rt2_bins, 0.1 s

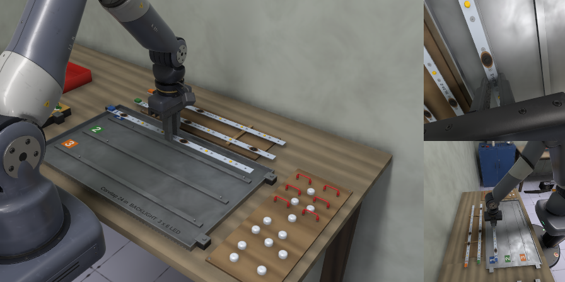R 514 56 35, 0 1 -100, -100 1 0, 16. Base. Camera -195 -599 640, 67 50 -55, 60 -80 1

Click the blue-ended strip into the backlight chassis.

0 127 128 126 128 128 128 255 128 128 128
